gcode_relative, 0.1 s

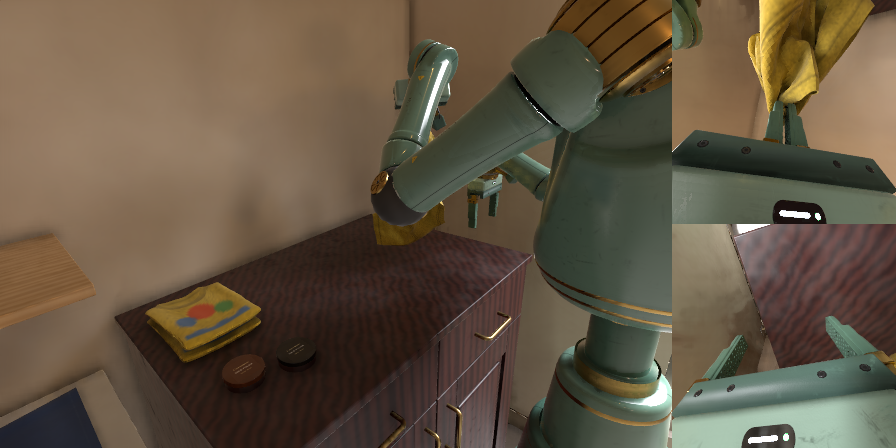R 397 -280 96, 0 0 -100, 0 100 0, 110. L 485 -64 409, 64 -62 -46, 69 73 -1, 5. Base. Camera -78 726 487, 69 -63 -35, -69 -72 -6

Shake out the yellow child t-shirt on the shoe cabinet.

T2 G91 G1 X-0.1 Y-4.1 Z16.2 A-2.6 B-2.9 C-0.2 S6.2
